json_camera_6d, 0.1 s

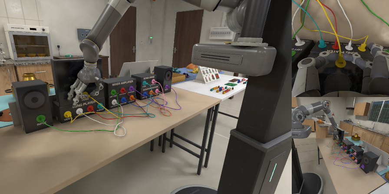R -317 -3 909, -21 86 47, -68 22 -70, 13, tips 0 -19 158, 30 93 177, 0 17 161, -30 93 177. Base. Camera 437, 4 -95 -32
{"arm": {"position": [-0.317, -0.003, 0.909], "rotation": [0.702, 0.466, -0.539, -0.682, 0.220, -0.698], "gripper": 0.013, "thumb": [0.000, -0.019, 0.158], "index": [0.030, 0.093, 0.177], "middle": [0.000, 0.017, 0.161], "ring": [-0.030, 0.093, 0.177]}, "base": [0.000, 0.000, 0.000]}

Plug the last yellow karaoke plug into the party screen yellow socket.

{"arm": {"position": [-0.319, -0.004, 0.910], "rotation": [0.701, 0.468, -0.539, -0.682, 0.219, -0.698], "gripper": 0.000, "thumb": [0.000, -0.008, 0.153], "index": [0.030, 0.093, 0.177], "middle": [0.000, -0.002, 0.150], "ring": [-0.030, 0.094, 0.177]}, "base": [0.000, 0.000, 0.000]}
